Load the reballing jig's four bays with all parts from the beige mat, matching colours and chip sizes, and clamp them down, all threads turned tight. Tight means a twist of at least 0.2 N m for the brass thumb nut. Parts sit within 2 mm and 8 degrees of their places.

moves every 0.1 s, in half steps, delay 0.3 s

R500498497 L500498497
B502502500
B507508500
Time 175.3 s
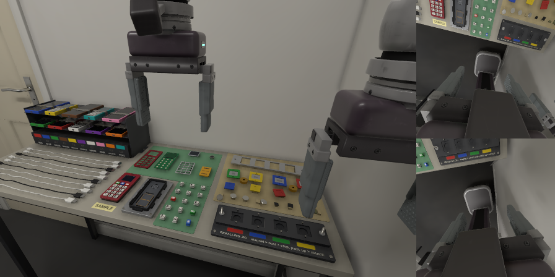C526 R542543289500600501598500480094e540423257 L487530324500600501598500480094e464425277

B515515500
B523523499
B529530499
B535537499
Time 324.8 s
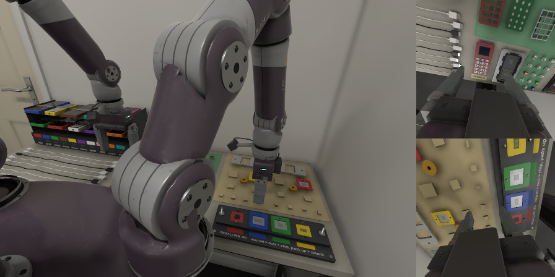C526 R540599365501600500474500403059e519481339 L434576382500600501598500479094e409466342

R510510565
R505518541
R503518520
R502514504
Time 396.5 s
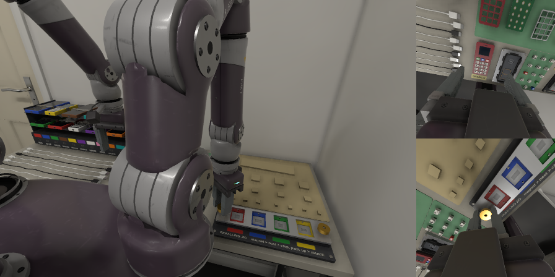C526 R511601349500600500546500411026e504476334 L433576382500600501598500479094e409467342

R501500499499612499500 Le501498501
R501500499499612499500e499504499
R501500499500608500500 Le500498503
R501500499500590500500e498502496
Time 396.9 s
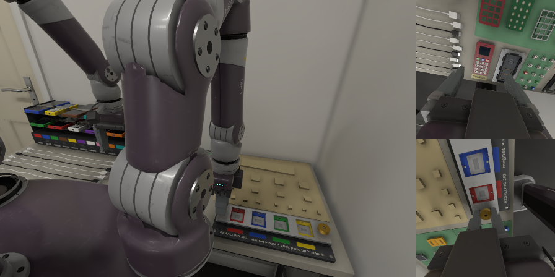C526 R511601349500600501467501406026e504476334 L433576382500600501598500479094e409467342

R501500499500562500510 Le500498503
R501500499500512500507
R501500499500464500500
R501500499500422500500
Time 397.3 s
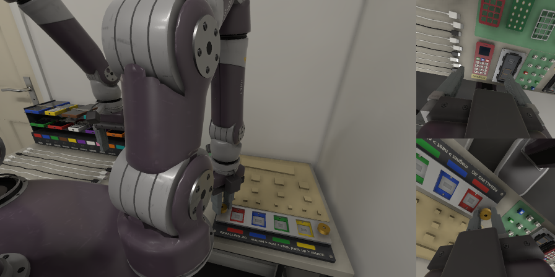C526 R511601349500600501413500450026e504476333 L433576382500600501598500479094e409467342

R501500499500398500500
R499500499500386500500
R499498499501384499500
R499498499500386500500
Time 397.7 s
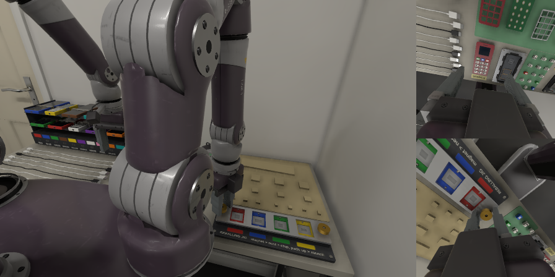C526 R512601349500600501442500419033e504476333 L434576382500600501598500479094e409466342

R499498499500386500500
R499500499500386500500
R499498499500386500500
R499498499500386500500
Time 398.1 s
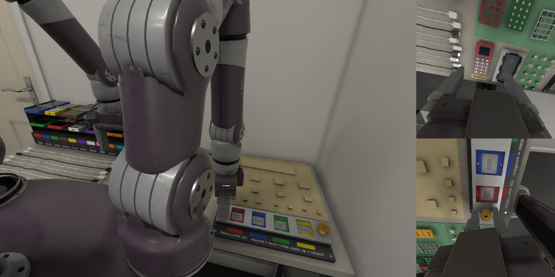C526 R512601349500600501511500401033e504476333 L433576382500600501598500479094e409466342

R499498499500386500500
R500500497500386500500
R499498499500386500500
R500498500500386500500
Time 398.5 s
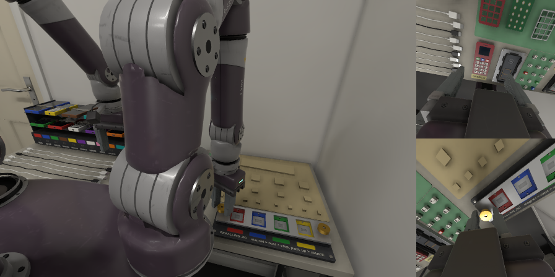C526 R512601349500600501581500442033e504476333 L433576382500600501598500479094e409466342

R499498499500386500500e498502496
R500500497500386500500 Le500500500
R500498497500386500500e499502499
R499498499500386500500
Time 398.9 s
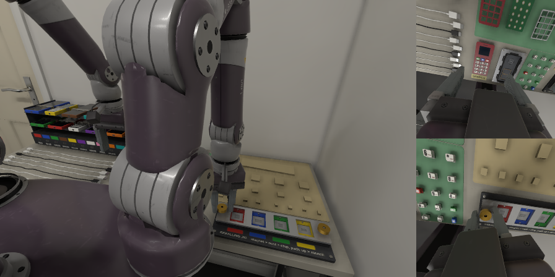C526 R512601349500600501598499521033e504476334 L433576382500600501598500479094e409466342

R499500499500386500500
R499498499500386500500e499502499
R500498500500390500500 Le502498504
R499498499501410501500e500500497
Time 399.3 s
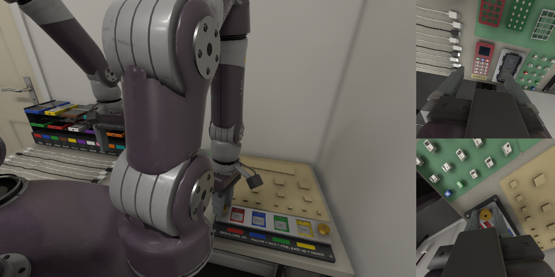C526 R512601349500600501550499586033e504476333 L433576382500600501598500479094e409467342

R499500499501434501500 Le502498504
R500500497500464500500e498500496
hold
hold
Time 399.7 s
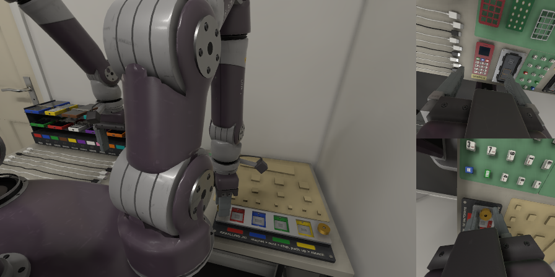C526 R511601349500600501481499598033e504476334 L433576382500600501598500479094e409467342

hold
R499498499500524500482
R499498499500550500500
R499498499500578500500
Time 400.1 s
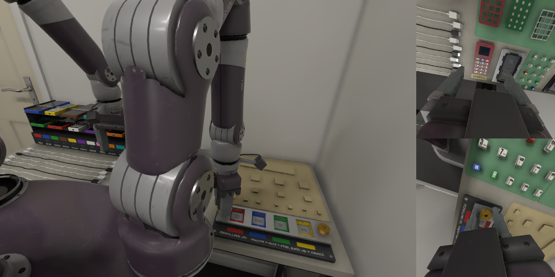C526 R512601349500600500471500596033e504476333 L433576382500600501598500479094e409467342

R499498499500600500500
R499498499500612500500
R499498499500616500500e499502501
R500498500500616500500 Le502498504
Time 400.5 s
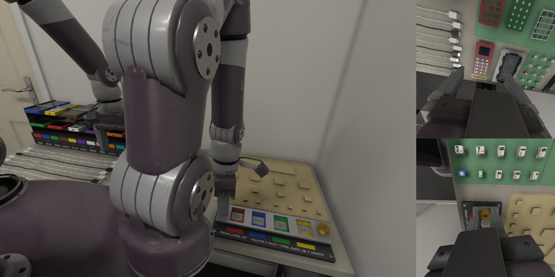C526 R512601349500600501513499599024e504476333 L434576382500600501598500479094e409467342

R500498500500614500500e499500499
R500498500499614499500 Le500498503
R500500500499614499500e497502497
R500500500500614500500 Le500496503
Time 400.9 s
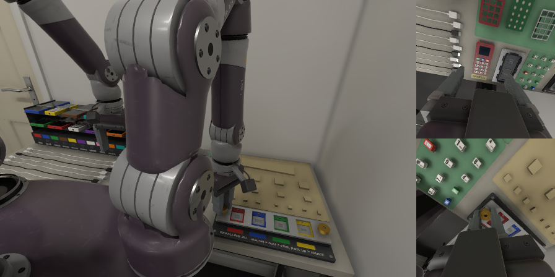C526 R512601349500600501582499557024e504476334 L433576382500600501598500479094e409467342

R500500500500614500500e498502496
R500500500500614500500 Le502496504
R500500500501614499500e497502497
R500500500500614500500
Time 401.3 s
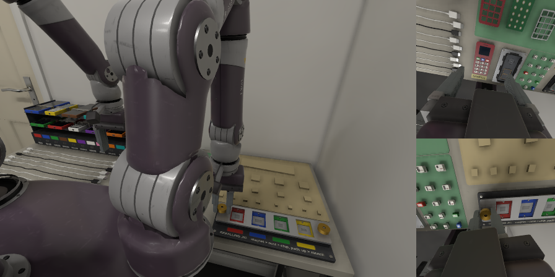C526 R511601349500600500597500478024e504476334 L433576382500600501598500479094e409467342

R500500500500616500500
R501500499501614499500
R501500499500614500500
R501500499499614499500e500502500
